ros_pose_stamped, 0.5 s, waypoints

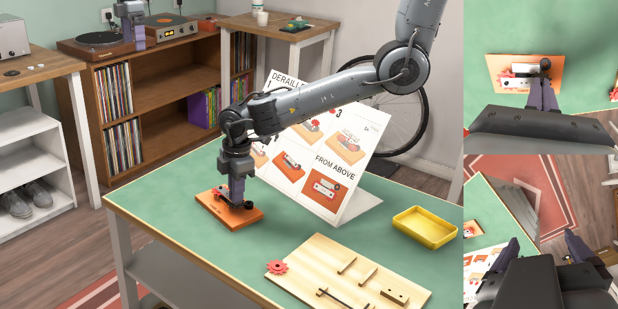R 392 -485 1175, 0 0 -100, 0 -100 0, 94. L 341 25 903, 0 0 -100, 7 100 0, 6. Base. Camera 830 819 1539, -45 -75 -49, -86 51 0
right_pose: {position: {x: 0.3919, y: -0.4852, z: 1.1750}, orientation: {x: 1.000, y: 0.000, z: 0.000, w: 0.001}}
right_gripper: {position: 0.0940}
left_pose: {position: {x: 0.3408, y: 0.0253, z: 0.9034}, orientation: {x: 0.035, y: 0.999, z: 0.002, w: 0.002}}
left_gripper: {position: 0.0061}
base: {forward: 0.0000, left: 0.0000, turn_left: 0.000}

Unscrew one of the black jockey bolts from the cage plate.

right_pose: {position: {x: 0.3921, y: -0.4855, z: 1.1753}, orientation: {x: 1.000, y: 0.000, z: 0.000, w: 0.001}}
left_pose: {position: {x: 0.3403, y: 0.0246, z: 0.9034}, orientation: {x: -0.507, y: 0.862, z: -0.002, w: -0.001}}
left_gripper: {position: 0.0211}
base: {forward: -0.0001, left: 0.0001, turn_left: 0.000}
